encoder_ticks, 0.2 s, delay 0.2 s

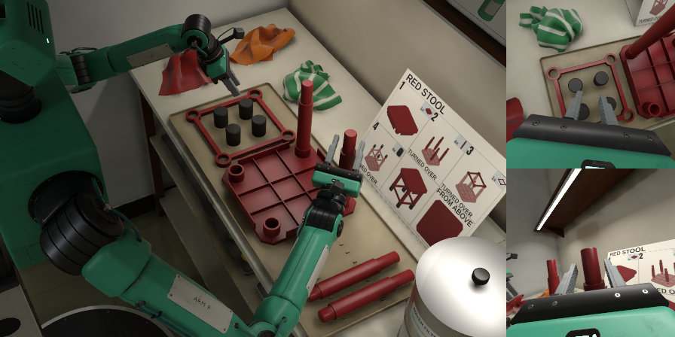R joints 39 32 -54 84 -138 -27 8, 738 -104 231, 68 61 41, 67 -74 0, 52. L joints 33 41 -25 107 -130 88 7, 634 295 150, 41 -20 -89, -43 -90 0, 32. Torso joints 679. Base. Camera -1 -1039 1378, 32 61 -73, 89 -46 0
2487,2416,1435,3005,474,1742,2135,52,2419,2519,1763,3263,574,3048,2129,32,679,0,0,2048

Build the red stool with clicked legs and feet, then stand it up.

2401,2517,1501,3140,535,1818,2098,52,2419,2519,1764,3263,574,3048,2129,32,679,0,0,2048
